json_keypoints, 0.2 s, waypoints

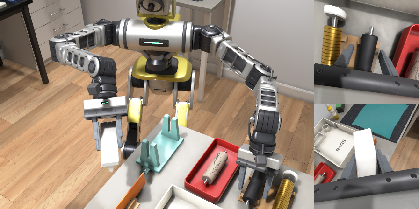R 683 -27 1002, 73 22 -64, 29 -96 0, 43. L 646 367 835, 35 -4 -93, -39 -92 -11, 60. Base. Camera 1228 188 1599, -77 -12 -63, -15 99 -2
{"right": {"points": [595.4, -53.3, 1078.7, 674.4, 3.6, 1001.7, 692.5, -57.1, 1001.5]}, "left": {"points": [603.7, 371.8, 946.7, 630.6, 330.3, 830.3, 661.6, 403.6, 838.9]}, "base": [0.0, 0.0, 0.000]}

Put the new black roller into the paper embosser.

{"right": {"points": [595.1, -53.3, 1079.0, 675.7, -1.8, 1002.1, 690.7, -51.8, 1001.9]}, "left": {"points": [603.3, 371.6, 941.8, 630.5, 330.0, 825.5, 661.5, 403.3, 834.0]}}
